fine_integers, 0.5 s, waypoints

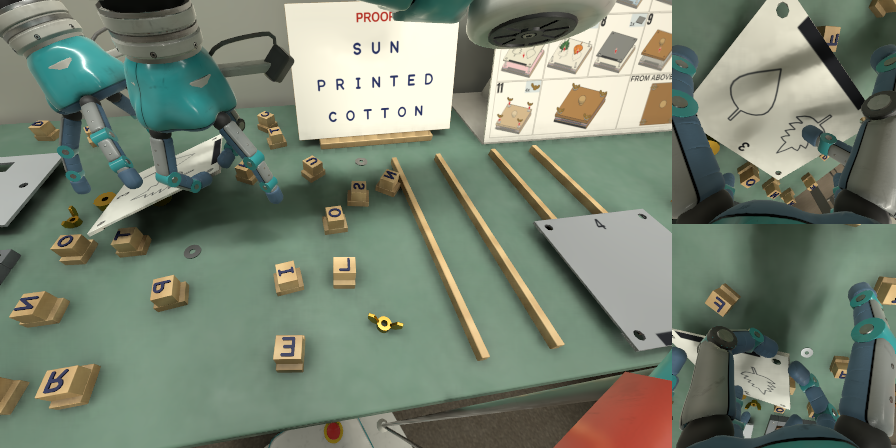R 418 -41 877, 3 2 -100, -59 81 -1, 18, tips 0 -17 111, 77 0 121, 0 15 111, -77 0 121. L 500 18 868, -30 -23 -93, -7 -96 26, 126, tips 0 89 112, 89 0 112, 0 -89 112, -89 0 112. Base. Head -30 50. Camera 143 -39 1075, 56 -32 -77, -50 -87 0
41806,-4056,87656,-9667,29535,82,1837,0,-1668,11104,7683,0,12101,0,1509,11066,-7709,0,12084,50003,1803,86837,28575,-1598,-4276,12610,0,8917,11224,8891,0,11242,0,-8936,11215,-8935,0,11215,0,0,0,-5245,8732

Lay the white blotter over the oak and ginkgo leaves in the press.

41786,-4052,87672,-9666,29532,80,381,0,-1276,10873,7693,0,12094,0,918,10734,-7765,0,12111,49647,1647,84601,28647,-2173,-4347,12610,0,8868,11271,8872,0,11299,0,-8893,11256,-8892,0,11256,4,1,-6,-5240,8732
